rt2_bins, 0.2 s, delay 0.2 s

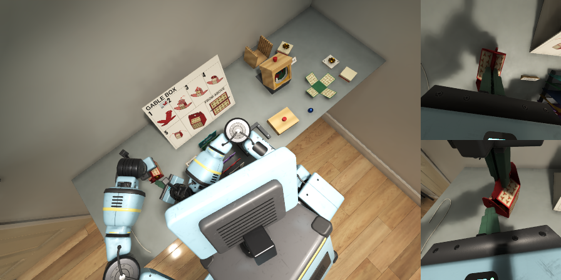R 554 108 919, 80 29 -53, 33 -94 -2, 0. L 625 93 943, 14 -4 -99, -29 -96 0, 3. Base. Camera 290 -23 1807, 23 -19 -95, -76 -65 -6

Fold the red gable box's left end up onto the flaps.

0 134 126 128 128 128 128 255 128 128 128 128 128 128 255 128 128 128
